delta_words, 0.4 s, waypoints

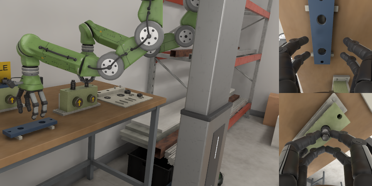R -243 289 1262, 0 100 0, 98 0 21, 13, tips 18 -14 146, 18 15 146, -18 5 142, -18 -6 143. L -392 358 942, 0 100 0, -82 0 57, 70, tips 18 44 147, 18 -42 147, -18 -42 147, -18 43 147. Base. Camera 426, 2 25 97, 100 -9 0

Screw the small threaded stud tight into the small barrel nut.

R left 15 away 4 cw 56 close 13t500514494i500479491m500489495r500511495 L right 0 open 1t500500500i500500500m500500500r500500500 B500500500
